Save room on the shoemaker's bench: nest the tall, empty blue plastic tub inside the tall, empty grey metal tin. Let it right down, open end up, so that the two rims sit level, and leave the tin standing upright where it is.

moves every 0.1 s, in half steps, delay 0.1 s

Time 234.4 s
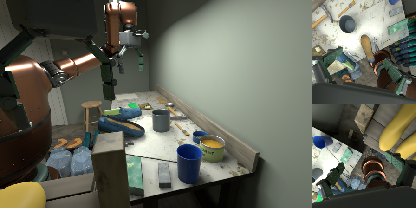C518 R465520308500600500448500414138e393492270 L470516436500600500448500414138e425490502

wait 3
L502504499
L504506500
L506512499500498500500
R497498499 L508514498e507514500
R497498499 L510518496498496501500e509516499
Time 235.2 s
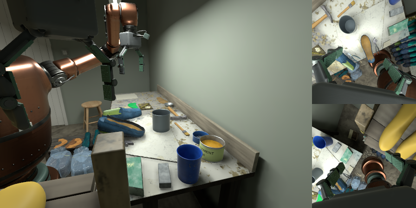C518 R465521309500600500448500414138e393492270 L471517436500600500448500414138e425490502

L513518494e511516498
L515522493497496499500e509516499
L516526492497496499500e511518498
L517528490e512520497
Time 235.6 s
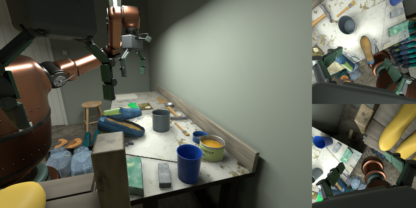C518 R465520308500600500448500414138e393492270 L473520435499600499450499413138e426493502

L519532486498498501500e516520495
L521532485498498501500e517522494
L521534480e519522493
L520534479497498499500e520520490
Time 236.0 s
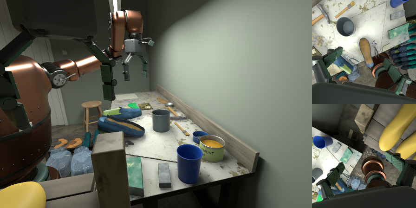C518 R465520308500600500448500414138e393492270 L476525433499600498452498413138e429496501

L522536475e523522488
L521536473e523522488
L520534471498500501500e526518484
L519532470e527520483
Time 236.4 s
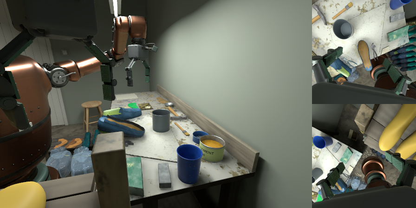C518 R465520308500600500448500414138e393492270 L480531429499600497452497412138e432499499

L520532467498502501500e530518480
L519530465499502498500e528516481
L516528465501504497500e529512478
L514524466
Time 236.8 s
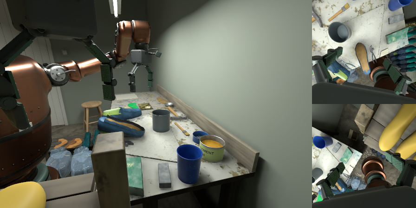C518 R465520308500600500448500414138e393492270 L483537424498600497452497412138e437501496

L515522467
L513520468501502497500e520506483
L513518471e519498481
L509514473502504499500e517494482
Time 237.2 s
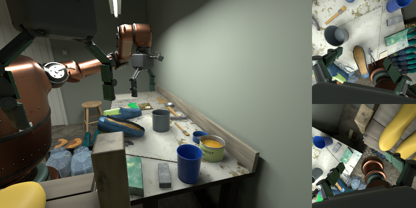C518 R465520308500600500448500414138e393492270 L486541419498600498450498413138e441503492

L507512477502504499500e516494483
L506510480e510494489
L505508485501502497500e506492491
L504506488e506494491
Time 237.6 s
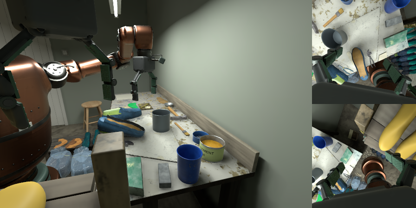C518 R465520308500600500448500414138e393492270 L487543415499600500449499414138e444502489

L504502491e502494496
hold
hold
L499500498
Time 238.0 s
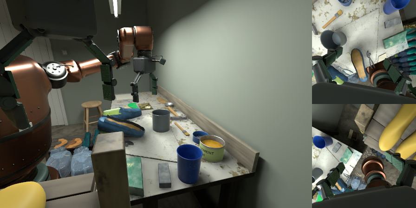C518 R465520308500600500448500414138e393492270 L488544413500600500448500414138e445501488

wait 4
L497498499
hold
hold
L498498501
hold
hold
L515504479500500500460e522514479
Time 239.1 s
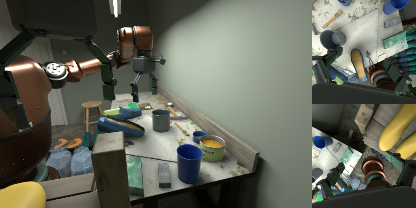C518 R465520308500600500448500414138e393492270 L488544413500600500448500414138e445501489

L535508453500500500460e546524453
L556514423500500500460e567528426
L569518406502500499460e573518409
L577520399502500499460e571514401
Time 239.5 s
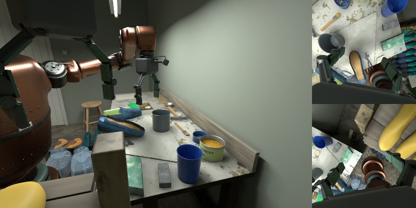C518 R465520309500600500448500414138e393492270 L492545407499600500448499414123e451504483

L579522395501500497460e565504395
L579524395499500498460e560514391
L579528395499500498460e551510392
L577532397499500498460e546510387
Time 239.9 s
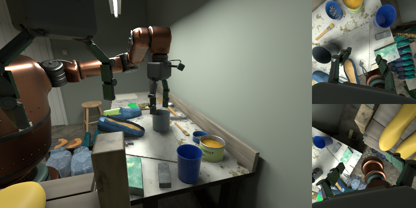C518 R465520308500600500448500414138e393491270 L505549391499600501448500414087e462506465

L578538398498500497460e541512386
L577546399498500497460e533522386
L573554404498500497460
L564564417500500496465
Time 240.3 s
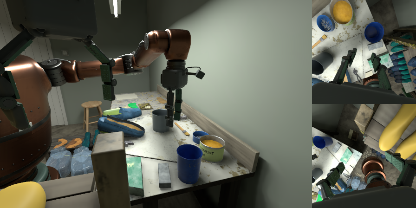C518 R465520308500600500448500414138e393492270 L518555374498600500448499414051e470508446

L553570430
L538572451
L523566469
L511546487
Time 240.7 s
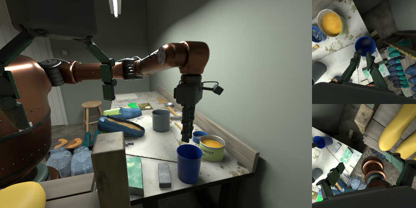C518 R465520308500600500448500414138e393492270 L528566361499600501448500415015e472514429

hold
hold
L501500502
hold
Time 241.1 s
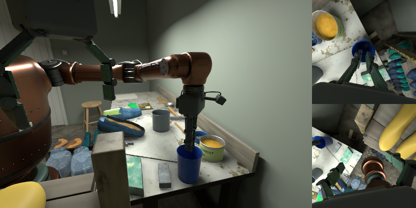C518 R465520308500600500448500414138e393492270 L529571359500600500448500414016e472517428

hold
L498526501
L497556499
L496592500
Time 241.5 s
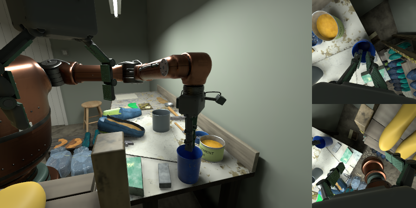C518 R465520308500600500448500414138e393492270 L529572359500600500448500414016e472517428

L498610501e496546505
L498606501
L500592500
L499568498
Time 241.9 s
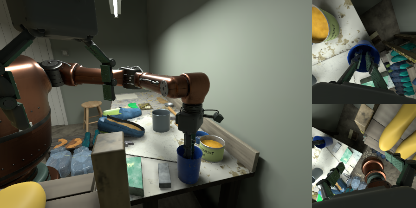C518 R465520308500600500448500414138e393492270 L529588360500600500448500414016e472524428

L500546500500500500526
L498526501
hold
hold
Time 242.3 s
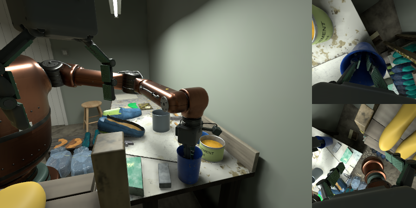C518 R465520308500600500448500414138e393492270 L529598359500600500448500414021e471529428

hold
hold
hold
hold
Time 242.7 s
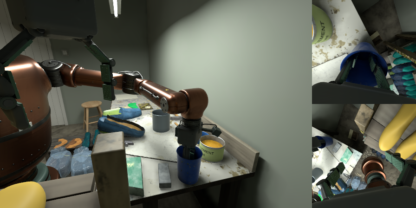C518 R465520308500600500448500414138e393492270 L529598360500600500448500414039e471529428

L500470500
L500438500
L500394500
L498370501
L496358509e505430511
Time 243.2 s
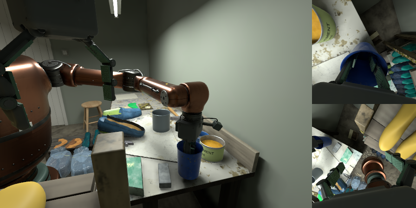C518 R465520308500600500448500414138e393492270 L529591360500600500448500414039e472526428

L495358522
L487374552
L480396582
L474432614
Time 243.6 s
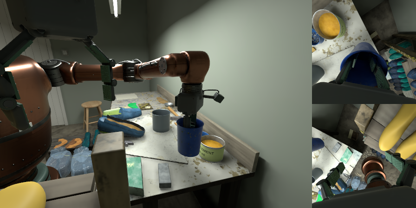C518 R465521308500600500448500414138e393492270 L528568363500600500448500414039e472515432

L469462634
L467486642
L465496646
L465498646e442470631
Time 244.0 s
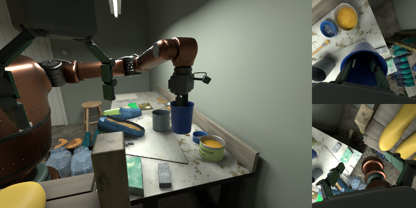C518 R465520308500600500448500414138e393492270 L524559382501600500448500414039e468510451

L464500644e435462624
L465500646e428454616
L466500645
L466498645
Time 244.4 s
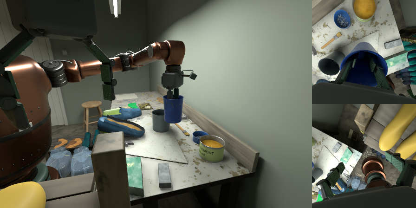C518 R465520308500600500448500414138e393492270 L518559406501600500448500414039e458504472

L465498643
L465498643
L464500641
L467506635
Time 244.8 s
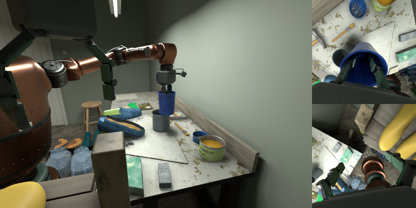C518 R465520308500600500448500414138e393492270 L513559430500600500448500414039e444495488

L471516621
L477528593500500500500
L484536566
L490530537
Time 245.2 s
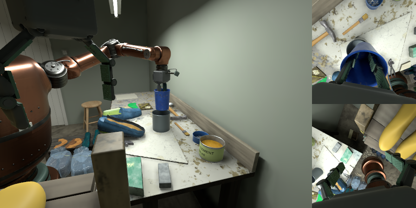C518 R465520308500600500448500414138e393492270 L508562451500600500448500414039e431484495

hold
hold
hold
hold
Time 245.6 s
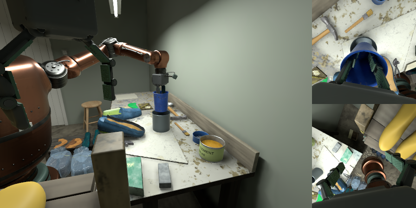C518 R465520308500600500448500414138e393492270 L507565455500600500448500414039e428483496

L502522499
L502548499
L500578500
L500594500
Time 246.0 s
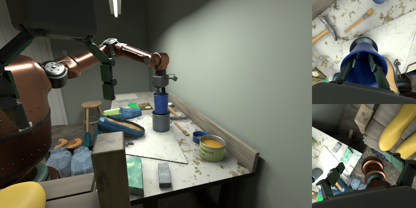C518 R465520308500600500448500414138e393492270 L507570455500600500448500414039e429483496

L498600501
L500600500
L500592500
L500578500
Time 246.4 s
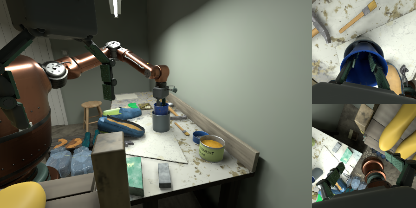C518 R465520308500600500448500414138e393492270 L507586455500600500448500414039e433488495

L498556501
L498538501
L499520498
hold
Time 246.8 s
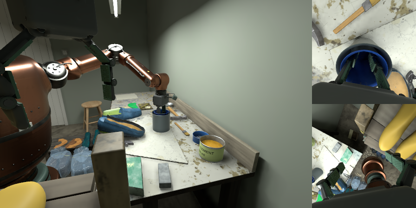C518 R465520308500600500448500414138e393492270 L507596456500600500448500414039e435492495

hold
hold
L498506501500500500490
L498506501500500500490
L498506501500500500490
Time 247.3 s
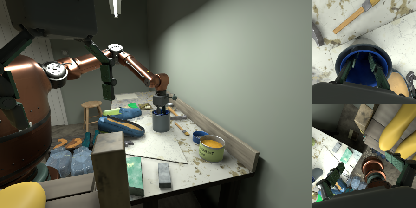C518 R465520308500600500448500414138e393492270 L507596456500600500448500414039e435493495

L499500498500500500488
hold
hold
L500484500
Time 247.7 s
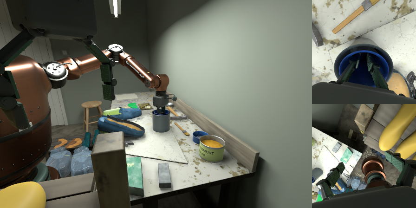C518 R465520308500600500448500414138e393492270 L507597455500600500448500414023e436493495

L500460500
L500424500
L498396501
L500376500
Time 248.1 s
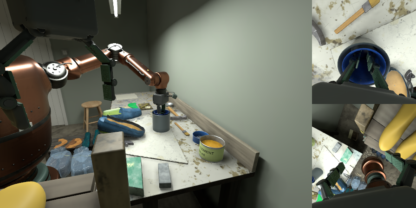C518 R465520308500600500448500414138e393492270 L507592456500600500448500414023e434491495

L498368501
L499366498
L499366498
L500374500501500502540
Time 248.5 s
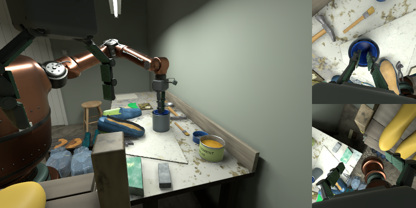C518 R465520308500600500448500414138e393492270 L507571456501600500448500414023e429484496

L498390501501500502540
L498420501501500502540
L498454501498500501540
L499482498498500501540
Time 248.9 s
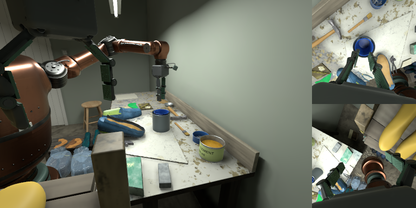C518 R465520308500600500448500414138e393492270 L507552456500600500448501414038e427481496

L500496500500500500540
L499500498500500500540
L499500498500500500540
L499500498500500500540
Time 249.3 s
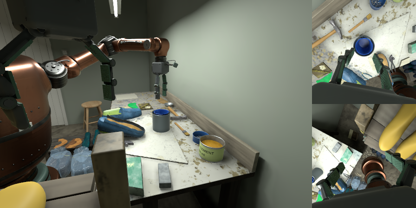C518 R465520308500600500448500414138e393492270 L507550456500600500448500414074e427481496

L500498500500500500540
L500498500500500500540
L498498501500500500538
hold
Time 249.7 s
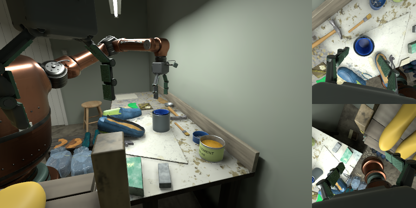C518 R465520308500600500448500414138e393492270 L507550455500600500448500414105e427481496

hold
hold
hold
hold
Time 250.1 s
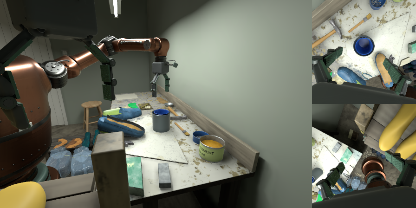C518 R465520308500600500448500414138e393492270 L507550456500600500448500414138e427481496

hold
hold
hold
hold
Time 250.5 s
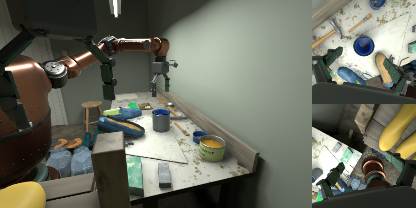C518 R465520308500600500448500414138e393492270 L507550456500600500448500414138e427481496

hold
hold
hold
hold
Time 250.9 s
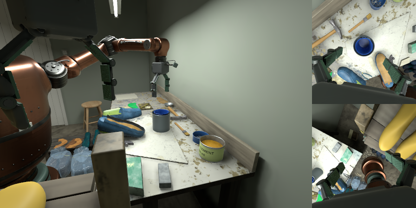C518 R465520308500600500448500414138e393492270 L507550456500600500448500414138e427481496

done
